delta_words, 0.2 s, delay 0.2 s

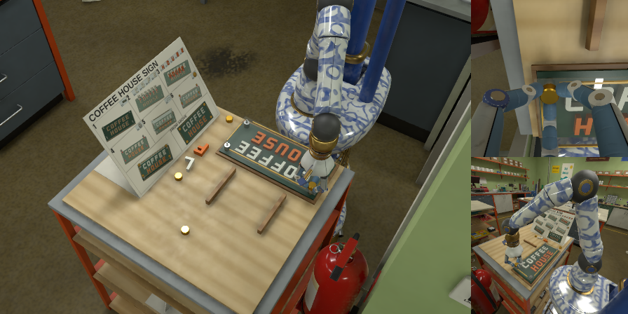R 237 1142 799, 0 100 -1, -43 1 90, 19, tips 0 -18 146, 15 9 146, -15 9 147. Base. Camera 1209, 1 79 62, 100 -1 0

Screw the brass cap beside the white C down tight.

R left 1 ccw 11 open 4t500499500i501501500m499501500 B500500500
